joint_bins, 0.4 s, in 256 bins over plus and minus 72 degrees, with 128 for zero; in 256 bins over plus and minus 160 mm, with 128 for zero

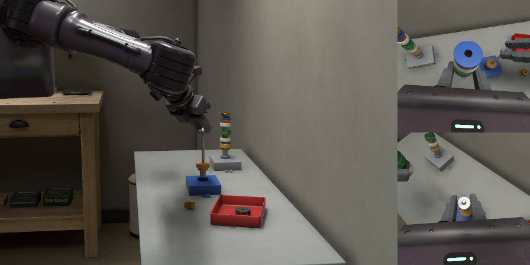R joints 67 37 -81 109 -44 -42 -74, 553 1 184, 62 35 -71, 49 -87 0, 24. L joints 95 60 -108 117 -33 -19 -77, 556 130 217, 59 -38 -71, -55 -84 0, 34. Torso joints 801. Base. Camera -101 -1484 467, 39 90 -18, 92 -40 0

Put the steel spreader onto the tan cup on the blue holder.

127 128 127 127 131 128 126 1 128 128 128 128 128 128 128 0 128 128 128 128
